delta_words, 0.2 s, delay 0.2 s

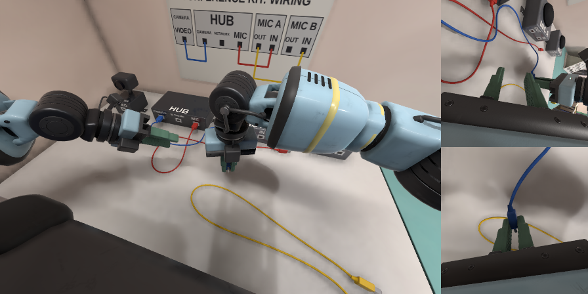R 21 362 250, -1 100 -1, 100 1 8, 12. L -136 311 298, 73 62 29, 68 -70 -22, 36. Base. Camera 438, 0 75 66, 100 0 0

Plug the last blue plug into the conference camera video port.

R left 1 up 1 away 1 cw 47 close 12 L right 4 down 3 near 4 tipaway 0 B500500500
